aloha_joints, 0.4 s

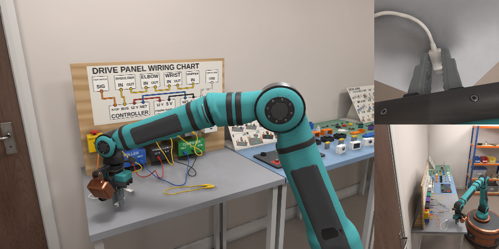R joints -60 17 92 0 71 -87, 438 647 34, -1 0 -100, -55 -84 1, 15. Camera -416 562 517, 95 -20 -24, -22 -98 -4
[-1.043, 0.290, 1.614, 0.002, 1.240, -1.520, 0.14]

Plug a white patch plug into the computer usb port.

[-1.045, 0.298, 1.639, 0.001, 1.198, -1.351, 0.00]
